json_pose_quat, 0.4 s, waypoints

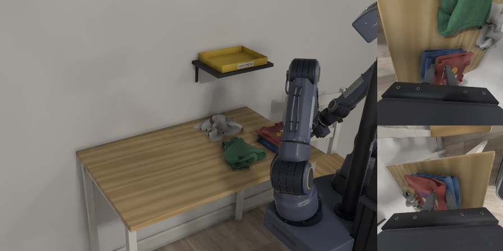R 428 -249 70, 57 16 -80, -82 12 -56, 25. L 429 -138 72, 58 -12 -81, 82 8 57, 25. Base. Camera -709 1064 985, 75 -47 -47, -52 -85 2
{"right": {"position": [0.428, -0.249, 0.070], "rotation": [0.279, -0.647, 0.696, -0.142], "gripper": 0.025}, "left": {"position": [0.429, -0.138, 0.072], "rotation": [0.260, 0.660, 0.685, 0.166], "gripper": 0.025}, "base": [0.000, 0.000, 0.000]}

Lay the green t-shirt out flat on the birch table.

{"right": {"position": [0.409, -0.249, 0.082], "rotation": [0.275, -0.647, 0.697, -0.138], "gripper": 0.050}, "left": {"position": [0.410, -0.138, 0.083], "rotation": [0.258, 0.658, 0.689, 0.161], "gripper": 0.050}}
